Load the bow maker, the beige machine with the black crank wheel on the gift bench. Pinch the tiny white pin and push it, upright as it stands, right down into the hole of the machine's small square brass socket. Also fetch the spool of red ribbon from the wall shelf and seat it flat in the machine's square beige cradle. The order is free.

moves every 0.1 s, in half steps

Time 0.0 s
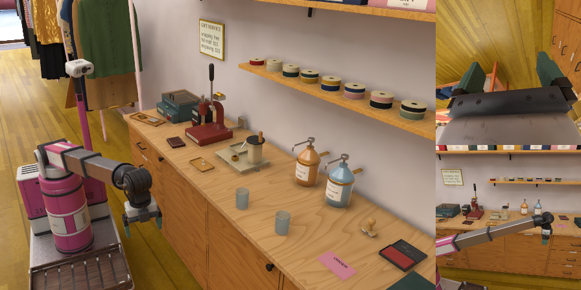C527 R442699484500600500591500542094e426659502

R499498498
R500498504
R501498513
R505500528
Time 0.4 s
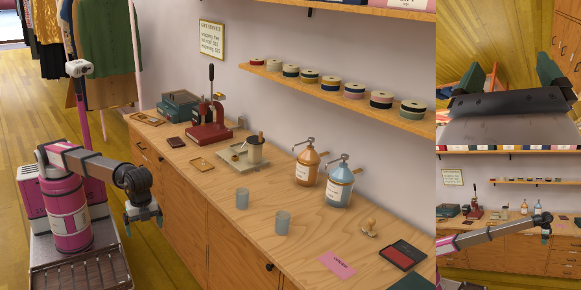C527 R442699486500600500591500542094e426659504

R509502544
R514504563500496500500
R517506581499494498500
R520506595499492498500
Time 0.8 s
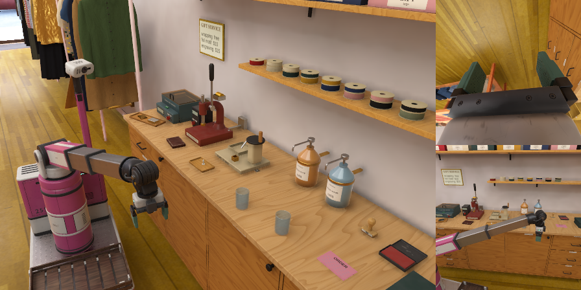C527 R445700498500600500590500544094e428660516

R522508601499490498500
R524508606499484498500
R523508607499480498500
R523508607499480498500
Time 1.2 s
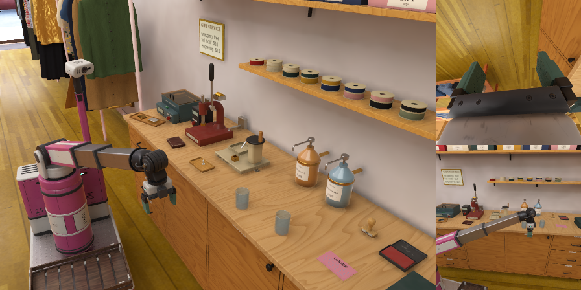C527 R450703523502600498583499555094e431662537

R524508606499478496460
R524506605499476496460
R524506605499476496460
R524506606500478496460
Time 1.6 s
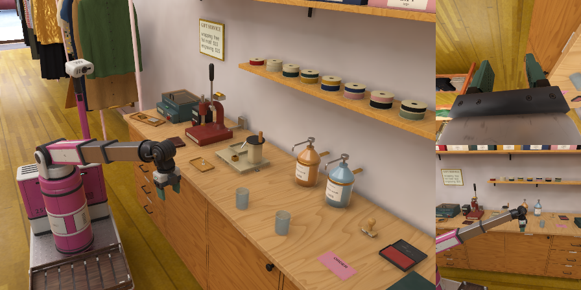C527 R455705546505600497573498568050e434664559

R524506606500478496470
R522508605499476496500
R522508605499476496500
R522506605499476498500
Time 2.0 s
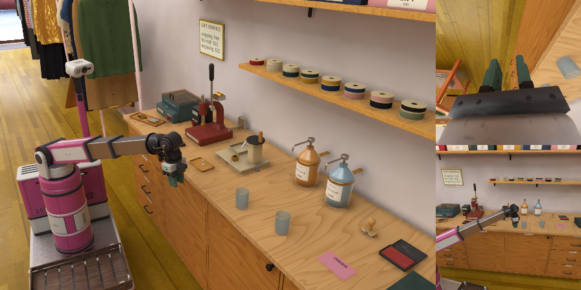C527 R460707566507600497562498579029e436667580

R524506605499478498500
R524508606499478496500
R524508606499476496500
R522506605499476496500
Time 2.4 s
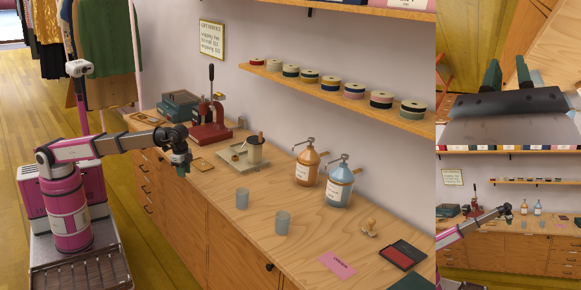C527 R466709592510600497545498589029e439669601

R522506605499476496500
R524506606500478496500
R524508606500478496500
R524508605499476498500
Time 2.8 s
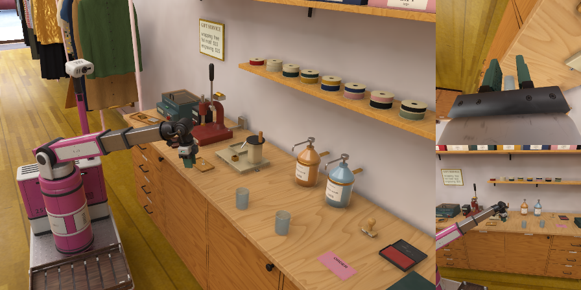C527 R470711612512599498532498595029e442671621

R522506605499476498500
R522506605499476496500
R522506605499476496500
R524506605500478496500
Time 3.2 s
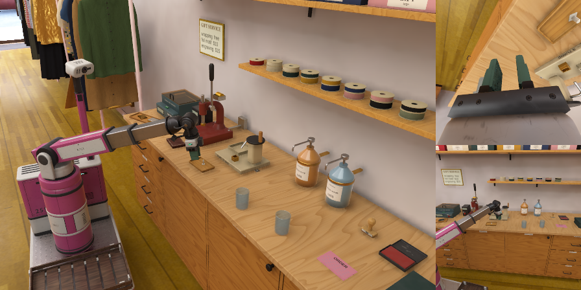C527 R476713638515599499512499599029e445673642

R524508605500480496500
R522514605499480498500
R522520605499482498500
R521530597499486498500
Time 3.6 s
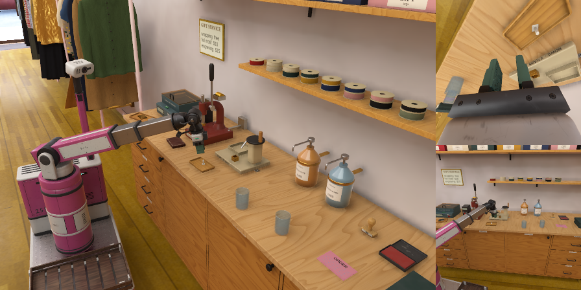C527 R480716658516599500500500600029e448676661

R518542585501488497500
R515546567501492497500
R510542548502496499500
R505534530500498500500
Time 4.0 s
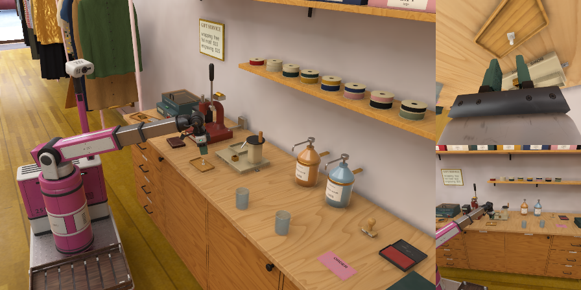C527 R484726673517599501494500600029e451685674

R502522516
R500512506
hold
hold
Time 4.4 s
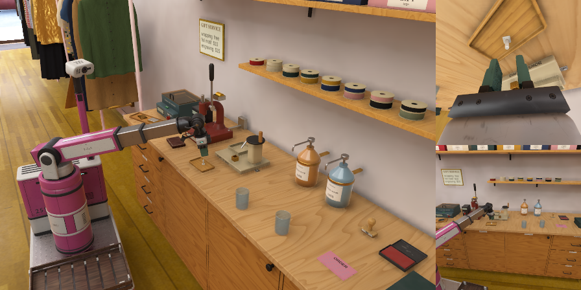C527 R484730676517598501493500600029e451688676

hold
R498496501
hold
R497494499
hold
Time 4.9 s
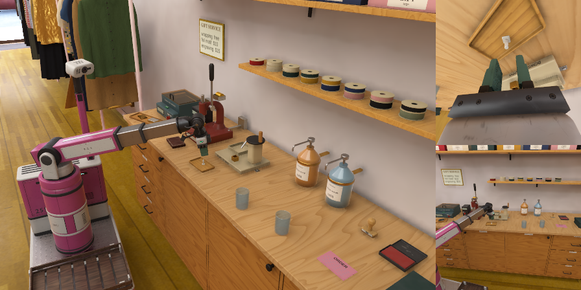C527 R484729676517598501493500600029e451688676

hold
hold
R497504499
R497512497500498500500
R497526497500496500500
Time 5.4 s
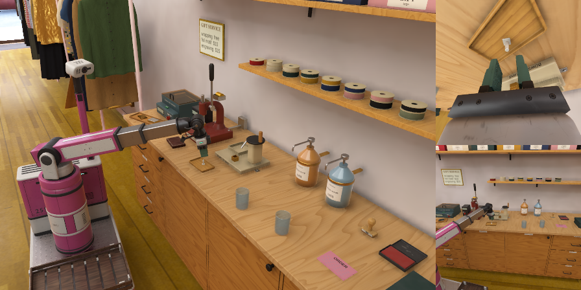C527 R484731676517599501492500600029e451689676

R497534497
R497534499500498500500
R497532499
R497526499
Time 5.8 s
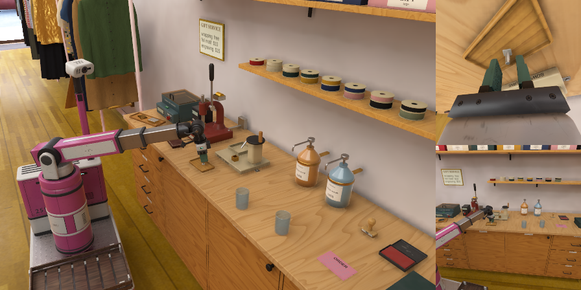C527 R484739676517599501491500600029e450696676

R497516499
R499506498
hold
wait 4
R499498496
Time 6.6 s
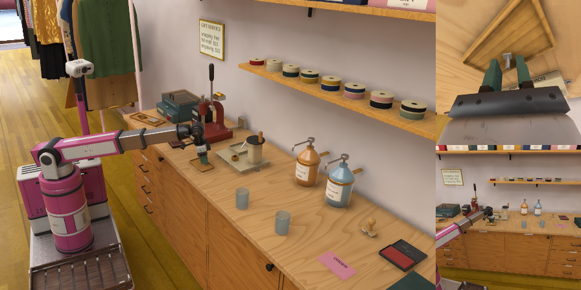C527 R484741676517599501491500600029e450698676

hold
hold
hold
R499498498502500499472
hold
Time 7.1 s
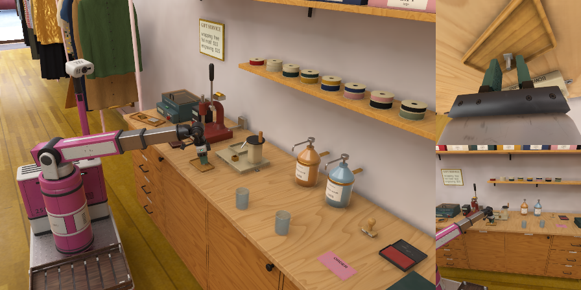C527 R484741675517598502491500600029e450698676

hold
R497496499
hold
hold
R499492498
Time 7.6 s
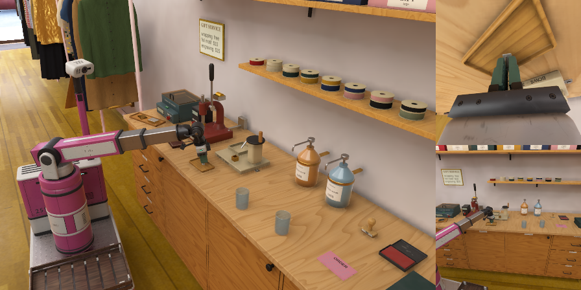C527 R484741675517598502491500600007e450698676

R502486499
R502472499500498500500
R504454499500494500500
R513438499500488500500
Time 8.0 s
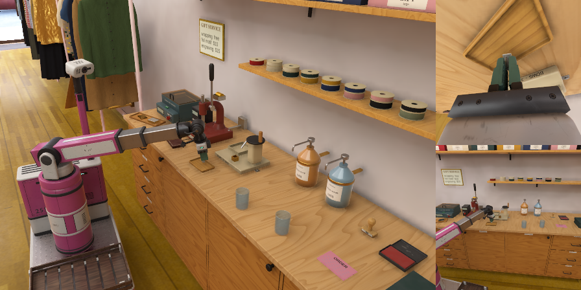C527 R484737676517599502490500600007e451693676

R528432500500480500500
R546438501500474500500
R562450504500470500500
R579468504500470500500
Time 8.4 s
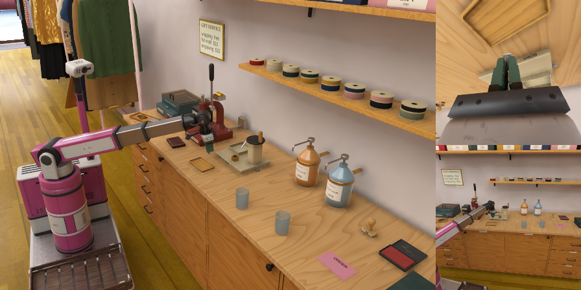C527 R491725676517599504475500597007e461682675

R594482504500468500500
R601494506500470500500
R598500504500472500500
R587504503502478499500
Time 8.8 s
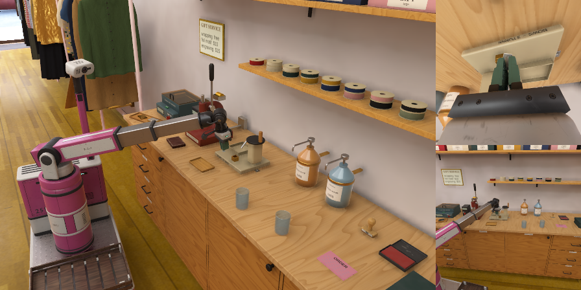C527 R511722678515599508454500589006e482680675

R570508503501486497500
R548508503499492498500
R530504501
R515502500
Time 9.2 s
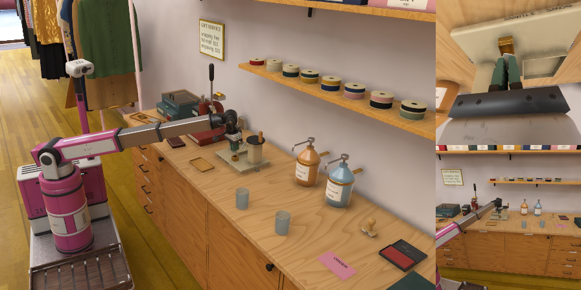C527 R526724679514599509445500583006e494682675

hold
R499498498
hold
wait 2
R497500499500490500500
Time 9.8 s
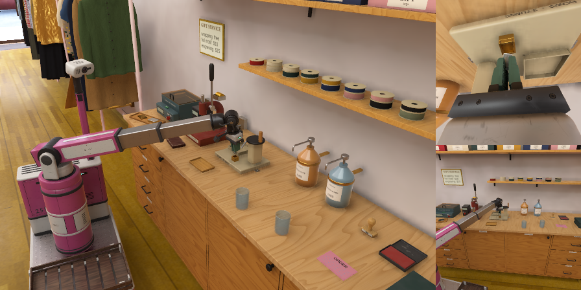C527 R527724679515599509445500584006e495682675

R498502501500480500500
R498504501502472499500
R498504501502468499500
R498506501500466500500
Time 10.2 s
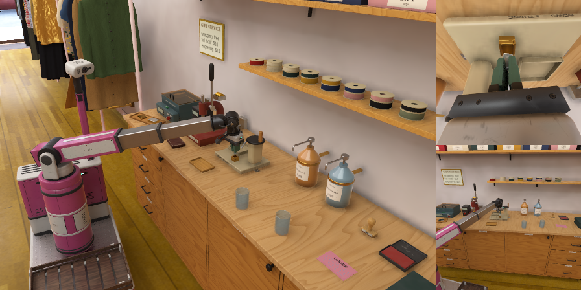C527 R526726679513598512431500572006e495683674

R498506501500468500500
R498510501500478500500
R499514498500488500500
R499518498
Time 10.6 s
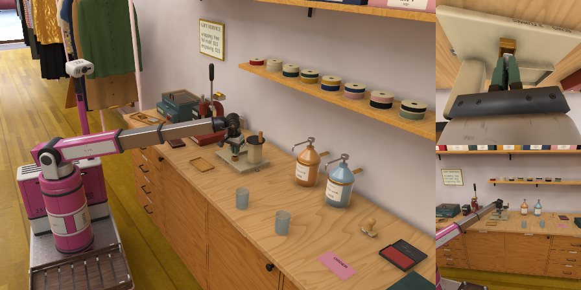C527 R526728679510598514420500560006e496686674

R499520498
R497520499500500500500
R497520499
R499518498
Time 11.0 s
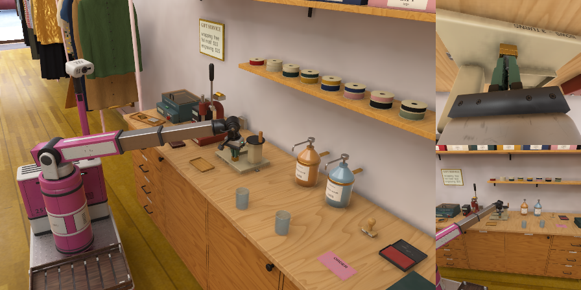C527 R526732679510598514419500559006e496689673

R499524498
hold
hold
hold
R499510498
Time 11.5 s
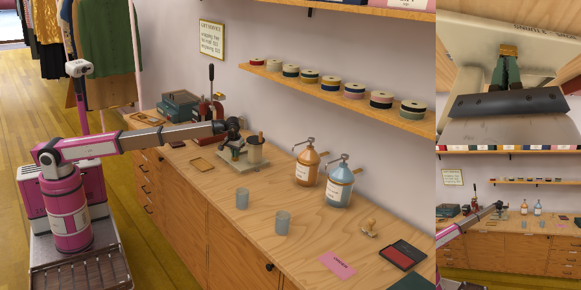C527 R526733679510598514419500559006e496690673

R499500498500500500518
R497498499
hold
R497496499
hold
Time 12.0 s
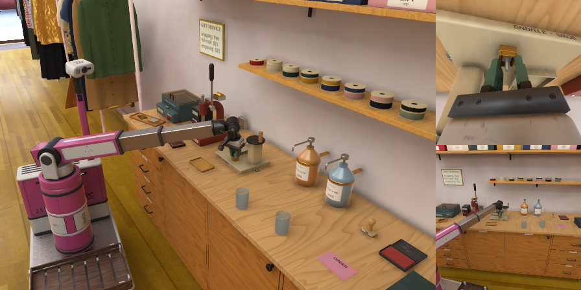C527 R526733679510598514419500559024e496690674

hold
R499488498
R497476497
R494458496
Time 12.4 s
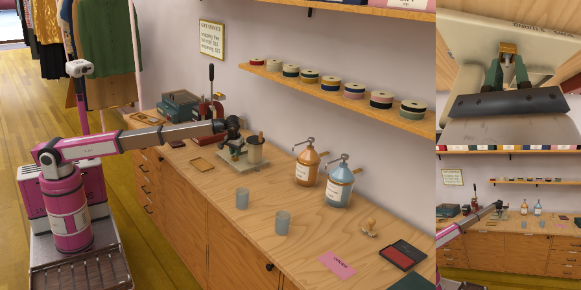C527 R526730679510598514419500559024e496688673

R494440496
R492420501502502499500
R490404506502504499500
R491392516503506497500
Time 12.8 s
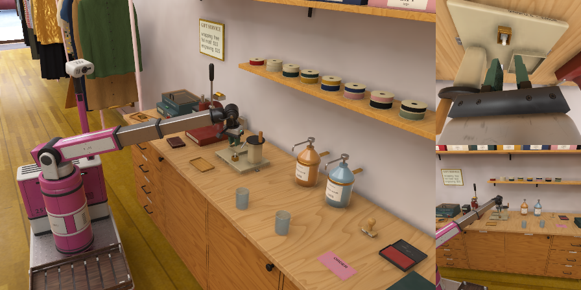C527 R525715680511598514420500560024e494674674

R495390526503508497500
R495390532505510496500
R496388534506510493500
R496388534506512493500
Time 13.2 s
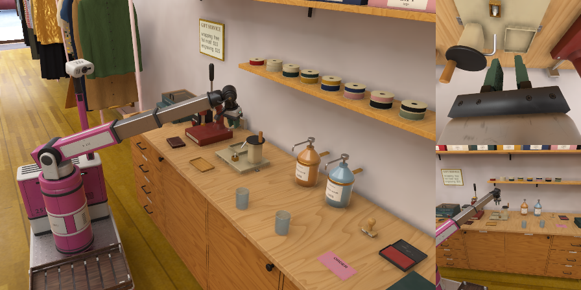C527 R524689687516597517425501566024e492654679

R495388532506512493540
R495388532506512493540
R496390534507510495540
R498390533507510495540
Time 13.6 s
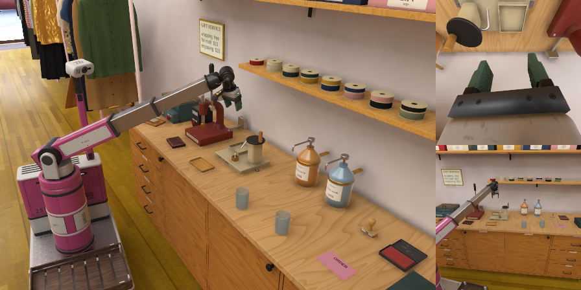C527 R523669694521596519430501571065e490633684

R497388531504512494529
R495388532504512494500
R496388534506512493500
R496388534506512493500
